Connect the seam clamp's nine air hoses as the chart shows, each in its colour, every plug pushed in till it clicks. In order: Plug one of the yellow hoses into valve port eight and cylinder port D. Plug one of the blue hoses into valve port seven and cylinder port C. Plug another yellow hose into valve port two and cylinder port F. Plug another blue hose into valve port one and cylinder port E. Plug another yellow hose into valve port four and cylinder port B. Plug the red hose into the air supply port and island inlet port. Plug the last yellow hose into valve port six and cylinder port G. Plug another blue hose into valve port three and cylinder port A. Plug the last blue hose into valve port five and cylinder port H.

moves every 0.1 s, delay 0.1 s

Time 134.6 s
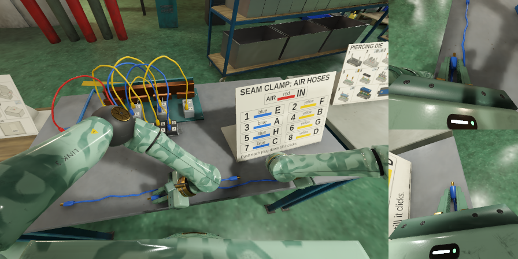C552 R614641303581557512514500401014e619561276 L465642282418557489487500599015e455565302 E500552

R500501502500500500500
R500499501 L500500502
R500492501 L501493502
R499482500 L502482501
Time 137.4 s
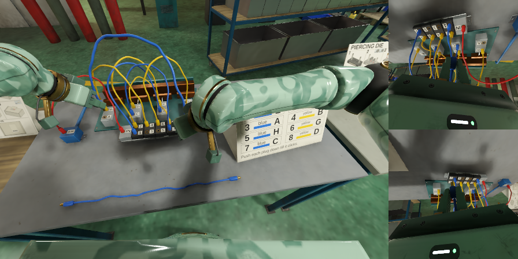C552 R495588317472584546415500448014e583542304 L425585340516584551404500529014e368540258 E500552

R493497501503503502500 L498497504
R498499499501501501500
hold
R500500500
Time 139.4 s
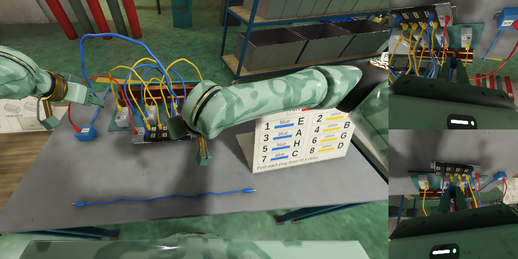C552 R492588318471582550413500450014e580542302 L423584341515582555403500526014e368541256 E500552

B518514525
B512510517
L502498499 B506505508
hold
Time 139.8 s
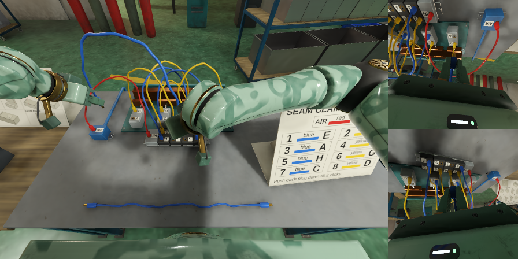C552 R492588318471582550413500451014e579542304 L424584341515582555403501526014e368540256 E500552

hold
hold
R499500500
hold
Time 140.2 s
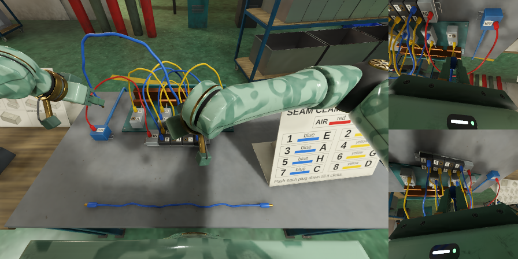C552 R492587318471582550413500450014e578542305 L424584341515582555403500526014e367541256 E500552

hold
hold
hold
hold
R497507504 L502507505
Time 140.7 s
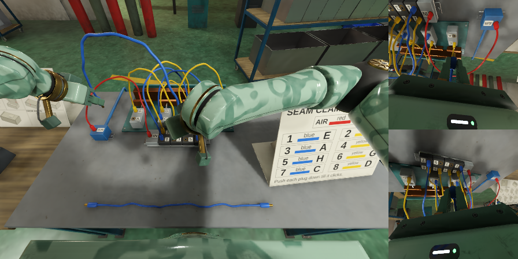C552 R492587318471582550413500450014e578542305 L424584341515582555403500526014e367541256 E500552

R494516510 L504515512
R490528519 L506527521
R487538525500500500500 L508537527
R486543526 L509542530
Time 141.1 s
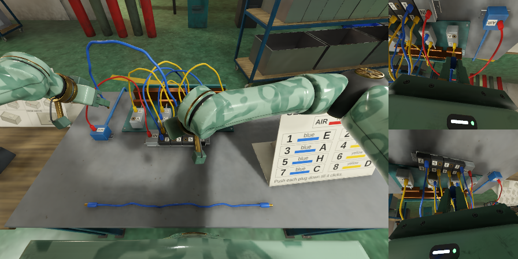C552 R490592321471582550413500451014e576548305 L425588345515582555403500526014e369543261 E500552

R486542526 L509542530
R487538523 L508538527
R489534520 L507534523
R491528516 L505528517
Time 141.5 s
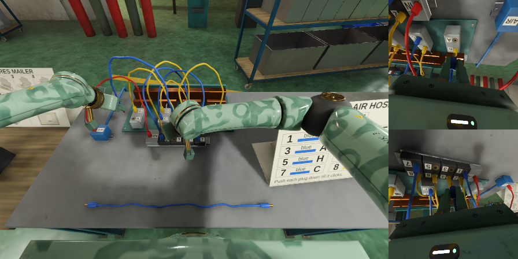C552 R483612333472582550413500451014e570560303 L429608359515582555404500526014e376551272 E500552

R494522511 L504522511
R497515505 L502515506
R499509501 L501509501
R500504499 L500504499
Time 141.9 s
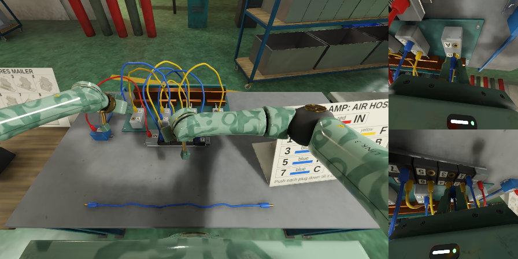C552 R480622339471582550413500450014e567566302 L431619365515582555404500526014e381557277 E500552

hold
R500500499500500499500
L500499500
hold
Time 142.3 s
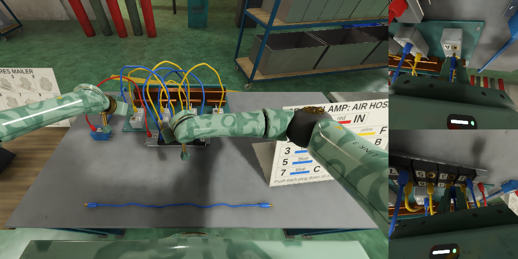C552 R480624339472582550413500450014e566566301 L431620365515582556404500526014e381557277 E500552

hold
hold
hold
hold
